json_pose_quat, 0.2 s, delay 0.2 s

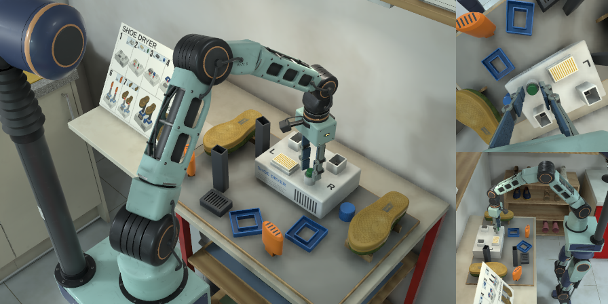R 564 -7 139, 0 0 -100, 26 97 0, 40. Base. Camera -342 -641 1187, 51 54 -67, 71 -70 -3
{"arm": {"position": [0.564, -0.007, 0.139], "rotation": [0.000, -0.131, -0.991, 0.001], "gripper": 0.040}, "base": [0.000, 0.000, 0.000]}

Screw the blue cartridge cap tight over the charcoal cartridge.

{"arm": {"position": [0.564, -0.008, 0.152], "rotation": [0.000, -0.122, -0.992, 0.001]}}
